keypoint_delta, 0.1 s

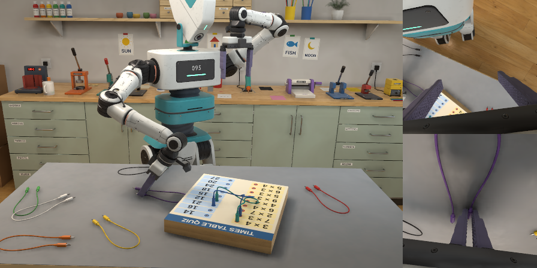R -219 643 1282, -53 84 15, -27 0 -96, 10. L 156 247 1651, 0 100 0, 85 0 53, 128. Base. Camera 660, 0 30 95, 100 -1 0

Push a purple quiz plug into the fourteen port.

R499503500497500491502500510 L500500499 B500500500
